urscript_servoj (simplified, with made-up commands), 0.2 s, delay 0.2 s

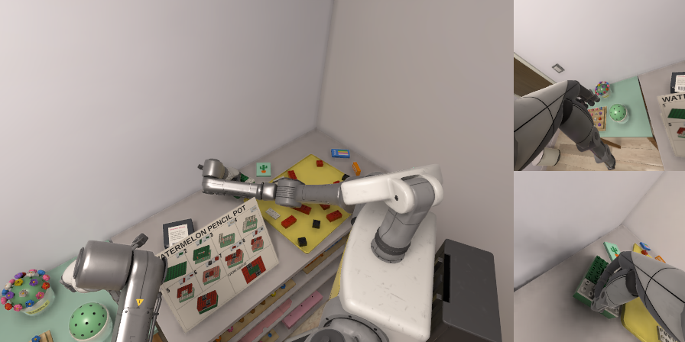R joints 46 24 -23 51 3 -106 114, 705 -442 836, 1 -1 -100, -26 -97 1, 0, tips 19 46 121, 21 55 122, 7 47 73, -11 43 65. L joints 62 70 -29 124 71 -98 59, 603 299 1239, 0 0 -100, -100 0 0, 104, tips 9 10 133, 25 -112 135, 6 -113 135, -11 -113 131. Torso joints 763. Base. Camera 138 456 1913, 32 -66 -68, -91 -42 -1
right: servoj([0.7959, 0.4136, -0.3930, 0.8934, 0.0562, -1.8463, 1.9886])
right: rq_move(255)
right: set_thumb([0.019, 0.046, 0.121])
right: set_index([0.021, 0.055, 0.122])
right: set_middle([0.007, 0.047, 0.073])
right: set_ring([-0.011, 0.043, 0.065])
left: servoj([1.0838, 1.2208, -0.5015, 2.1664, 1.2351, -1.7141, 1.0317])
left: rq_move(0)
left: set_thumb([0.009, 0.010, 0.133])
left: set_index([0.025, -0.112, 0.135])
left: set_middle([0.006, -0.113, 0.135])
left: set_ring([-0.011, -0.113, 0.131])
set_torso([0.763])
set_base([0.000, 0.000, 0.0000])

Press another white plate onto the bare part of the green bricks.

right: servoj([0.8001, 0.4029, -0.4054, 0.8412, 0.0668, -1.8044, 1.9921])
right: set_thumb([0.020, 0.055, 0.119])
right: set_index([0.022, 0.046, 0.119])
right: set_middle([0.007, 0.048, 0.068])
right: set_ring([-0.011, 0.045, 0.061])
left: servoj([1.0939, 1.2116, -0.5098, 2.1545, 1.2321, -1.7185, 1.0284])
set_torso([0.761])
set_base([0.000, 0.000, 0.0003])
